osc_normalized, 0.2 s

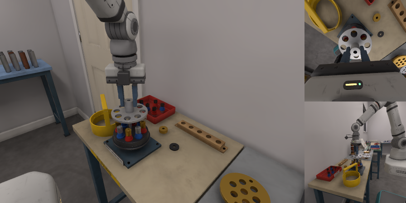R 420 252 984, 0 0 -100, 82 -58 0, 29. Base. Camera 227 -193 1243, 47 74 -47, 84 -54 -1

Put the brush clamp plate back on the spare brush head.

[0.000, 0.010, -0.009, 0.000, 0.000, 0.000, 0.64, 0.000, 0.000, 0.000]
